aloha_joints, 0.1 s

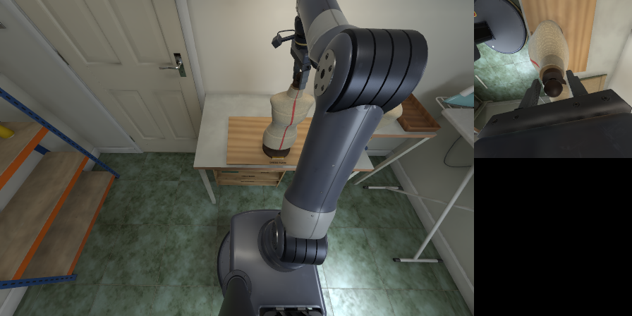R joints 4 31 55 -9 92 77, 561 -71 428, 2 -16 -99, 99 15 0, 54. Torso joints 571. Base. Camera 10 153 782, 53 0 -85, 0 -100 0
[0.071, 0.534, 0.967, -0.163, 1.608, 1.341, 0.49, 0.571, 0.000, 0.000, 0.000]

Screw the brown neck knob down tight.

[0.126, 0.541, 0.950, -0.037, 1.620, 0.899, 0.49, 0.571, 0.000, 0.000, 0.000]
